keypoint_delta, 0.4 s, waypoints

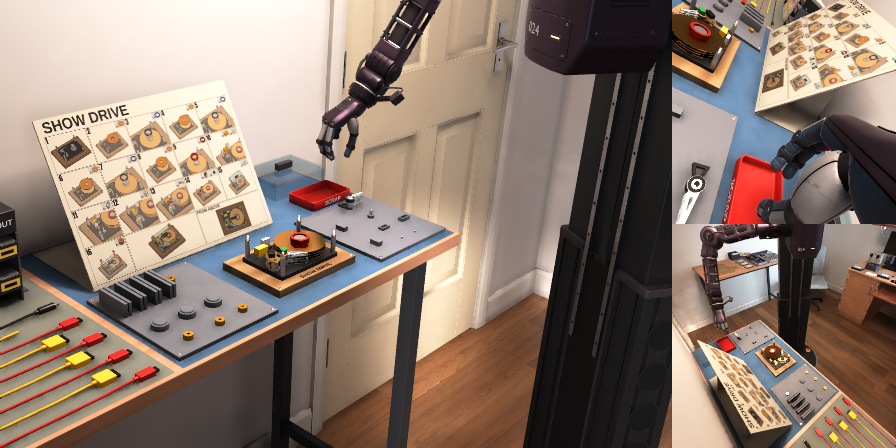R 41 639 1760, -1 100 -3, -89 -3 -45, 26, tips 13 20 104, 20 58 106, 6 59 105, -8 34 55, -18 33 50. Base. Camera 754, 2 41 91, 100 -6 0

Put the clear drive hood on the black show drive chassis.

R447503534503499482502501529t500501500i500500500m500499501r500500500l500500500 B500500500
